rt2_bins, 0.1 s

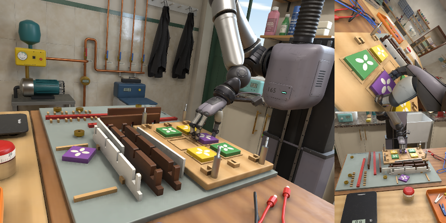R 417 -11 46, 6 0 -100, 100 1 6, 51, tips 15 8 105, 17 72 105, 3 72 105, -9 34 55. Base. Camera 856 425 261, -55 -80 -25, -84 54 12

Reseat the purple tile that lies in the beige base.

0 128 128 131 123 133 129 139 128 128 128 128 128 128 128 128 128 128 128 128 128 128 128
